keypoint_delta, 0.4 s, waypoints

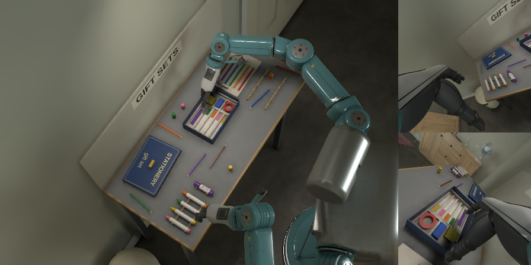R -69 1724 931, -1 100 -1, -54 -1 -84, 71, tips 15 -12 123, 16 105 124, 7 44 74. L -35 1474 371, 0 100 0, 97 0 -23, 96, tips 15 12 123, 21 -106 124, 4 -106 125. Base. Camera 1799, -6 91 41, 100 7 0

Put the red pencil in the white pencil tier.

R509496505496498488510500512t500512502i500488501m500500500 B500500500
